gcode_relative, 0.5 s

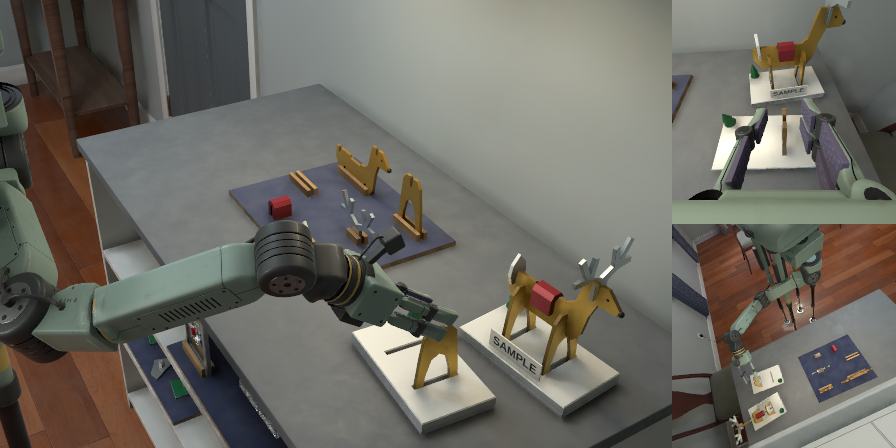R 488 -684 973, 76 -30 -58, -36 -93 1, 42. Base. Camera -220 -1204 1677, 60 59 -55, 70 -71 1

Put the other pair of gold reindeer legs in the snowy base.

G91 G1 X43.7 Y49.9 Z21.1 A0.8 B1.6 C-18.1 S42.0
